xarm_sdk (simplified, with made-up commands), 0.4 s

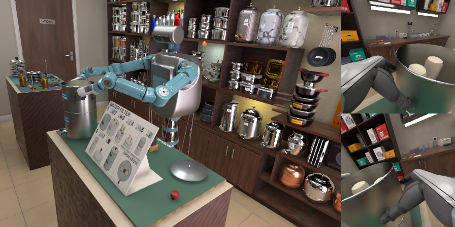R 667 -49 254, -1 86 -52, 100 1 0, 71, tips 17 -11 123, 16 106 124, 6 44 74. L 665 115 255, 2 -66 -75, -100 0 -2, 68, tips 18 10 122, 16 -102 125, 6 -44 75. Base. Camera 896 1358 632, -52 -79 -34, -85 52 7
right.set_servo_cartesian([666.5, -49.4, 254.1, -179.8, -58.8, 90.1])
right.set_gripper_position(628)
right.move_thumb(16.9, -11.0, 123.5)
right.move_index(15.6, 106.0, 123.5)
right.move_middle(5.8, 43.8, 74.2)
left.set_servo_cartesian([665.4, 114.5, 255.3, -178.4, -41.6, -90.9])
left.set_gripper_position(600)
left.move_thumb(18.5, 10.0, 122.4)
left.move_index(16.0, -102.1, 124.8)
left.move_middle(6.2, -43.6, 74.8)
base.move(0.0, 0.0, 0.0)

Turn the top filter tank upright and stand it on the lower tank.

right.set_servo_cartesian([668.2, -71.0, 254.8, -179.7, -59.0, 89.6])
right.set_gripper_position(548)
right.move_thumb(20.8, -3.3, 124.8)
right.move_index(15.6, 106.3, 122.8)
right.move_middle(6.3, 43.8, 74.4)
left.set_servo_cartesian([662.7, 133.7, 253.8, -178.7, -41.7, -91.4])
left.set_gripper_position(558)
left.move_thumb(16.0, 12.0, 123.3)
left.move_index(17.5, -90.1, 127.7)
left.move_middle(6.2, -43.6, 74.6)
base.move(0.0, -0.2, 0.0)
